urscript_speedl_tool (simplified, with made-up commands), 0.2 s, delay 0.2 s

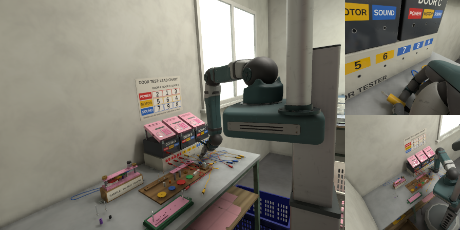R 136 517 1180, -50 84 19, 33 -1 94, 1, tips 20 34 107, 19 54 109, 6 45 63. Camera 527, -2 18 98, 99 10 0

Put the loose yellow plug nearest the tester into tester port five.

speedl(in_tool([-0.011, 0.000, 0.018, 0.00, 0.00, 0.00]), a=5)
rq_move(255)
set_thumb([-0.008, -0.015, 0.009])
set_index([0.000, 0.010, 0.005])
set_middle([0.000, 0.000, 0.000])
